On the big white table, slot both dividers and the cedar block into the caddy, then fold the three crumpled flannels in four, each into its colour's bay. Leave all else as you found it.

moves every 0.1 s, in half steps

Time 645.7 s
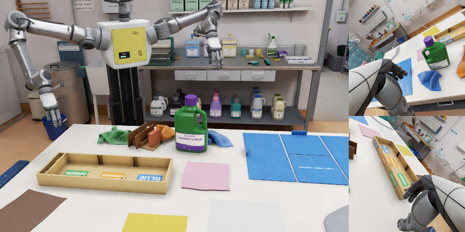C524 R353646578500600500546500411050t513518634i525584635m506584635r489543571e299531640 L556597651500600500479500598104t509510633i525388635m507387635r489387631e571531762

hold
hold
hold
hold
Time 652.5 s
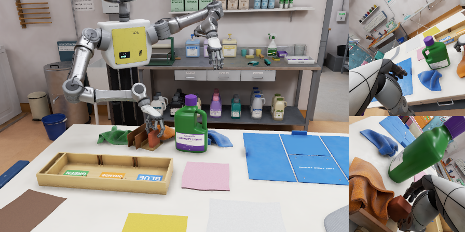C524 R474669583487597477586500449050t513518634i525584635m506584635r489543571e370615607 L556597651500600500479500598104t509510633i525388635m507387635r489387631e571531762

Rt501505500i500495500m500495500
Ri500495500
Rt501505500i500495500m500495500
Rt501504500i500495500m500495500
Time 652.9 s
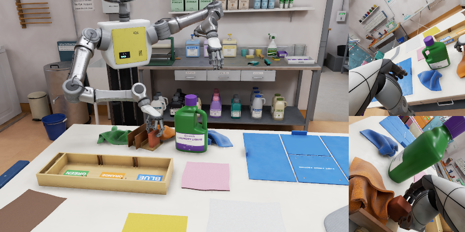C524 R474669583487597477586500449038t514523634i525578635m506578635r489543571e370615607 L556597651500600500479500598104t509510633i525388635m507387635r489387631e571531762

Rt501504500i500495500m500495500
Rt501504500i500495500m500495500
Rt501504500i500495500m500495500
Rt501504500i500495500m500495500
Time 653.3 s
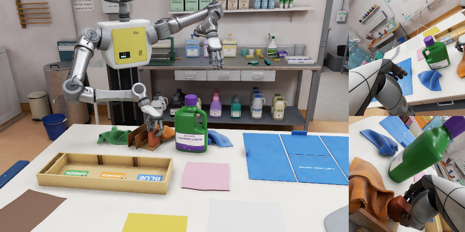C524 R474669583487597477586500449027t515528634i525572636m506572635r489543571e370615607 L556597651500600500479500598104t509510633i525388635m507387635r489387631e571531762

Rt501504500i500495500m500495500
Rt501504500i500495500m500495500
Rt501504500i500495500m500495500
Rt500503499i500498499m500499499
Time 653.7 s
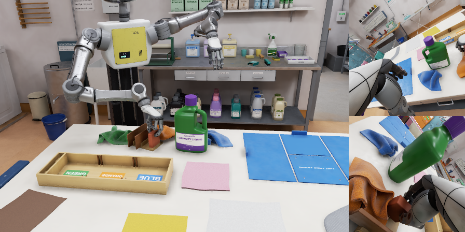C524 R474668583487597477586500449021t515530635i526567636m506567636r489543571e370615607 L556597651500600500479500598104t509510633i525388635m507387635r489387631e571531762

Rt501511497i499495498m500496498r500500499
Rt502519494i499493497m500493496r500500497
Rt502520494i498491497m500491496
Rt502519494i499490497m500490496r500500497
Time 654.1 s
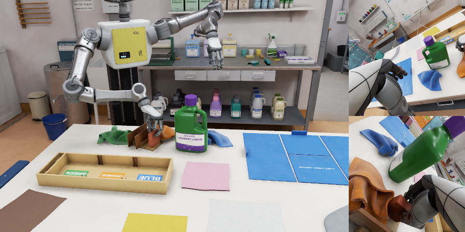C524 R474669583487597477586500449019t516532634i526567635m507567635r489543568e370615607 L556597651500600500479500598104t509510633i525388635m507387635r489387631e571531762

Rt501519494r500500497
Rt501519494r500500497
Rt501519494r500501497
Rt502519494r500501497
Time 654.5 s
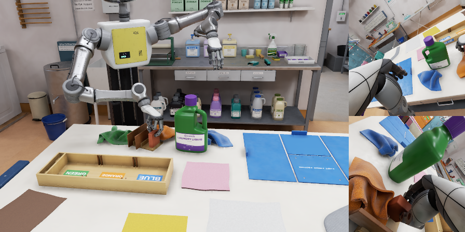C524 R474669583487597477586500449019t516532634i526567635m507567635r489544564e370615607 L556597651500600500479500598104t509510633i525388635m507387635r489387631e571531762

Rt502519494r500501497
R496488501t502519494r500501497e501488492
R496474501t502519494
R498450500t502519494r500501498
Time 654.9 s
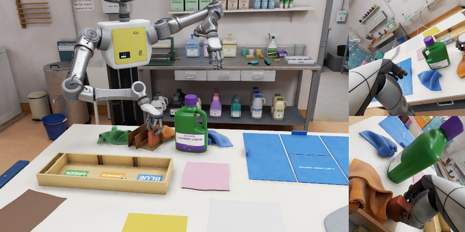C524 R473665583487597477586500449019t516532634i526567635m507567635r489545561e369613606 L556597651500600500479500598104t509510633i525388635m507387635r489387631e571531762

R498430500t502519494r500502499
R489416498500498500500t502519494
R476416492t502519494
R452436478500496500500t502519494e454450479
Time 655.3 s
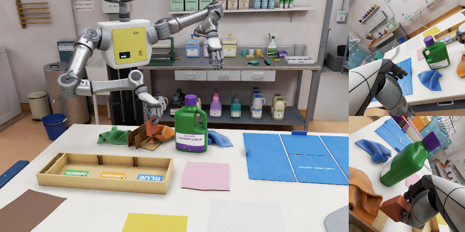C524 R471649582487596477587499450019t516532634i526567635m507567635r489547560e367606602 L557597651500600500479500598104t509510633i525388635m507387635r489387631e571531762

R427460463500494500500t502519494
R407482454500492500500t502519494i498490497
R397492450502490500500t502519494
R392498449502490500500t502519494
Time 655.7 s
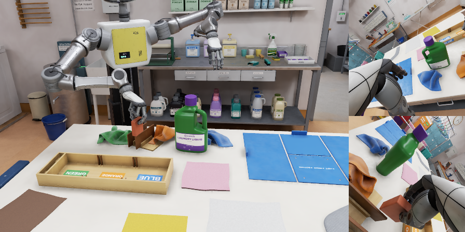C524 R452646572489597477590500456019t516532634i526567635m507567635r489547560e349597601 L556597651500600500479500598104t509510633i525388635m507387635r489387631e571531762

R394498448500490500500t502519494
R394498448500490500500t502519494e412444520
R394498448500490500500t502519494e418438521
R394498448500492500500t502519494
